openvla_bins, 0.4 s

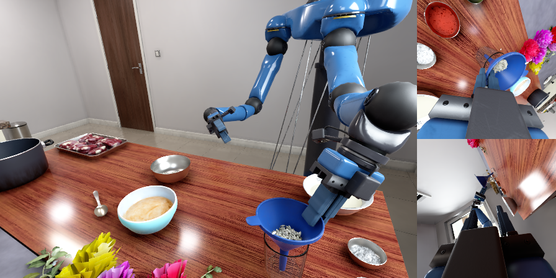R 60 -20 830, 21 41 -89, 41 79 46, 45. L 194 143 396, -42 87 28, -90 -35 -26, 9. Camera 422, -6 -93 -37

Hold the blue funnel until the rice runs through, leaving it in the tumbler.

128 128 128 128 128 128 123 127 115 123 128 128 128 1
